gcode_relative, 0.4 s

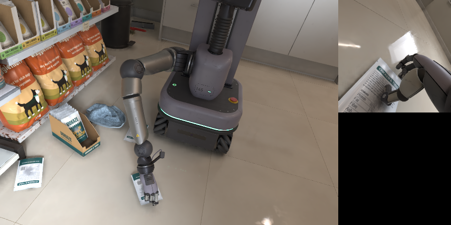R 549 -91 9, 0 0 -100, 79 61 0, 30, tips 13 10 91, 13 69 91, 5 37 62, -8 34 55. Camera 1085 -10 829, -80 -11 -59, -24 96 16

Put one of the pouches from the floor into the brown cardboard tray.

G91 G1 X0.6 Y0.0 Z-6.3 A0.0 B0.0 C0.0 S29.9
